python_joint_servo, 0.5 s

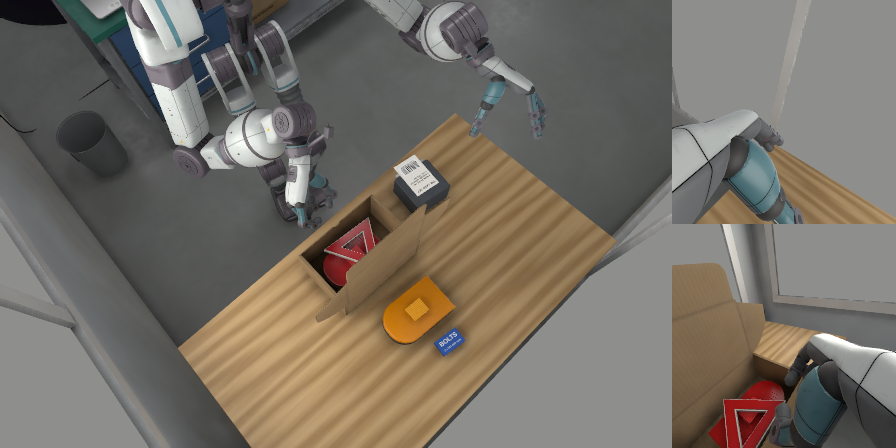R joints 26 13 -33 135 -28 -106 96, 568 -94 174, 52 26 -82, 45 -89 0, 17, tips 24 32 134, 25 84 136, 9 54 93. L joints 34 34 2 130 18 -91 86, 680 347 332, 58 -40 -71, -57 -82 0, 119, tips 21 14 152, 30 -128 154, 5 -129 155. Torso joints 517. Base. Camera 1040 -277 1287, -36 16 -92, 52 85 -5
right.servo_j([0.448, 0.219, -0.573, 2.357, -0.490, -1.851, 1.673])
right.gripper.move(0.017)
right.move_thumb(0.024, 0.032, 0.134)
right.move_index(0.025, 0.084, 0.136)
right.move_middle(0.009, 0.054, 0.093)
left.servo_j([0.596, 0.601, 0.039, 2.270, 0.319, -1.581, 1.498])
left.gripper.move(0.119)
left.move_thumb(0.021, 0.014, 0.152)
left.move_index(0.030, -0.128, 0.154)
left.move_middle(0.005, -0.129, 0.155)
torso.move(0.517)
base.move(0.000, 0.000, 0.000)

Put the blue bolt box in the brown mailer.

right.servo_j([0.449, 0.218, -0.575, 2.356, -0.493, -1.852, 1.673])
right.move_middle(0.009, 0.054, 0.092)
left.servo_j([0.596, 0.601, 0.041, 2.268, 0.321, -1.580, 1.497])
left.move_thumb(0.022, 0.014, 0.152)
base.move(-0.004, 0.080, -0.124)
